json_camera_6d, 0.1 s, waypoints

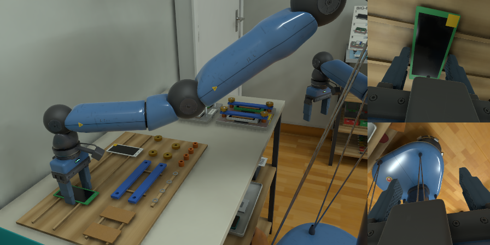R 546 -33 1312, 6 90 44, 86 -27 43, 94. L -293 193 882, 6 90 44, 39 -42 82, 59. Base. Camera 567, -6 -90 -44
{"right": {"position": [0.546, -0.033, 1.312], "rotation": [-0.498, -0.350, 0.793, 0.865, -0.266, 0.426], "gripper": 0.094}, "left": {"position": [-0.293, 0.193, 0.882], "rotation": [-0.917, -0.120, 0.380, 0.393, -0.423, 0.816], "gripper": 0.059}, "base": [0.000, 0.000, 0.000]}

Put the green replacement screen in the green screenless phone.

{"right": {"position": [0.546, -0.033, 1.312], "rotation": [-0.498, -0.350, 0.793, 0.865, -0.265, 0.426], "gripper": 0.094}, "left": {"position": [-0.293, 0.192, 0.882], "rotation": [-0.917, -0.121, 0.379, 0.393, -0.423, 0.816], "gripper": 0.050}, "base": [0.000, 0.000, 0.000]}
